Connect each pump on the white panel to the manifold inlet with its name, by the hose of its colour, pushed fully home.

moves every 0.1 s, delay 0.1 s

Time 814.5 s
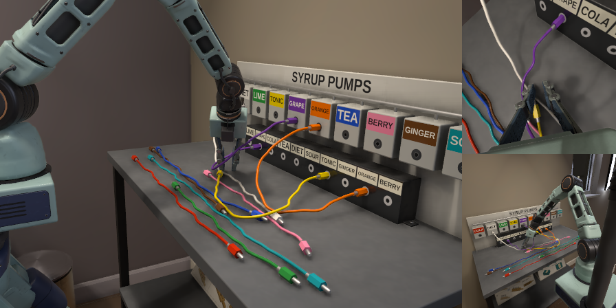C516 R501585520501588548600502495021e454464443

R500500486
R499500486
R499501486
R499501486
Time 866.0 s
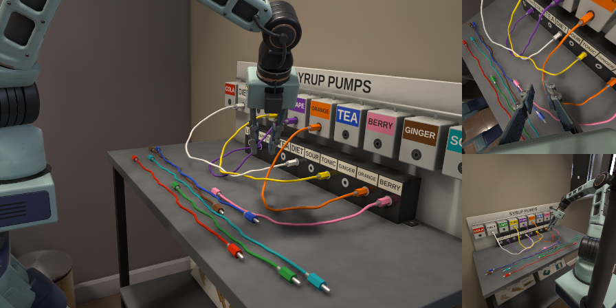C516 R518556461496587550600499509027e443463401

R463520514500481501500
R468521513500483501500
R475523511500485501500
R486520506500490500500
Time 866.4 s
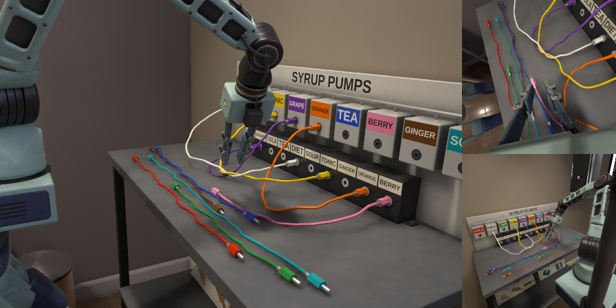C516 R502565468482587546593500536027e445465400

R493516503500494500500
R498510500
R501505500
hold
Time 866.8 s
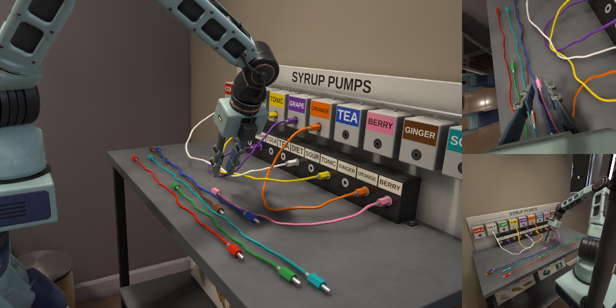C516 R498572470477587544589500546027e449469400

R500500500
hold
hold
R496505504500499500494
R492510508500498499500
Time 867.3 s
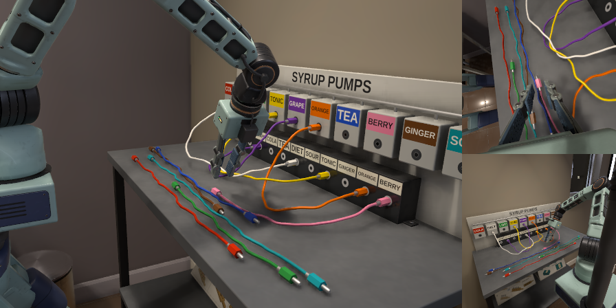C516 R498573470477587544589500546027e449469400

R492517509500497499500
R493520507
R496519504499499500500
R498515502
